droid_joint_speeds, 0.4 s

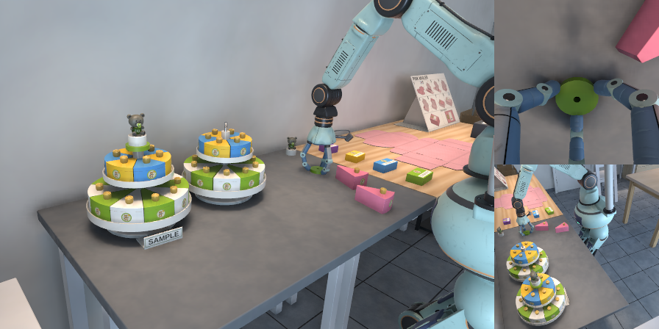R joints 3 42 101 1 30 -104, 482 -30 15, -1 0 -100, -17 99 1, 47, tips 0 -31 146, 28 16 146, -28 16 146. Torso joints 273. Base. Camera -231 986 455, 68 -65 -34, -67 -74 5

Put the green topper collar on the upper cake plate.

[-0.19, -0.18, -0.02, -0.05, 0.19, 0.23, 0.77, 0.000, 0.000, 0.000, 0.000, 0.000, 0.000, 0.000, 0.000, 0.000, 0.000, 0.000, 0.000, 0.000]
